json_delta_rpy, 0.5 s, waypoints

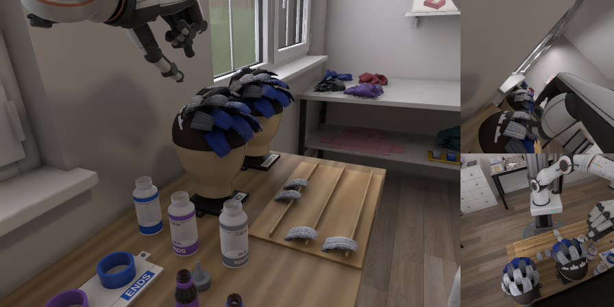R 699 205 372, 14 -58 -80, 33 -74 59, 26, tips 21 33 177, 21 100 179, 9 61 104, -14 57 93, -31 56 81. Base. Camera 160 605 449, 66 -64 -39, -71 -70 -4

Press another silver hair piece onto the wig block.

{"arm": {"position": {"x": 0.3, "y": 0.2, "z": 0.1}, "rotation": {"roll": -0.1, "pitch": 0.0, "yaw": 0.0}, "thumb": {"thumb_x": 0.2, "thumb_y": -0.3, "thumb_z": 0.0}, "index": {"index_x": -0.2, "index_y": -0.7, "index_z": -0.1}, "middle": {"middle_x": 0.3, "middle_y": 0.2, "middle_z": 1.6}, "ring": {"ring_x": 0.0, "ring_y": 0.4, "ring_z": 0.6}, "little": {"little_x": 1.0, "little_y": 0.0, "little_z": 3.0}}, "base": {"forward": -14.4, "left": -42.5, "turn_left": 0.0}}
